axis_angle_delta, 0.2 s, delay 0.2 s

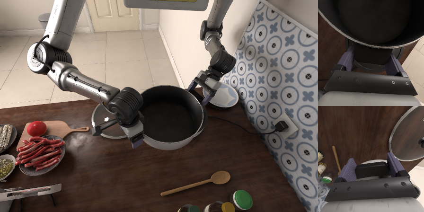R 436 -115 179, 0 -1 -100, -82 -58 0, 77. L 246 154 182, 33 -45 -83, -81 -58 0, 77. Base. Camera 721 -39 705, -62 4 -78, 1 100 4

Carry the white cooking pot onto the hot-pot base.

right position: -5.0 7.3 -0.1; rotation: 0.07 0.02 1.00 8.1; gripper: 6.7
left position: -8.5 4.3 -0.3; rotation: -0.04 0.00 1.00 7.3; gripper: 6.8
